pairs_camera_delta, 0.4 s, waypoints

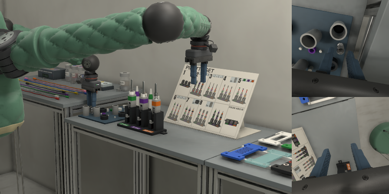R 203 -65 1862, 0 98 21, -71 15 -69, 46. L -274 34 2444, 0 98 21, -65 -16 74, 29. Camera 591, 0 -98 -20

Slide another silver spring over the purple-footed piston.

R: position x=+0 y=+0 z=+0 | L: position x=+0 y=+16 z=+3 rotation rx=-0.3 ry=+0.1 rz=+0.0
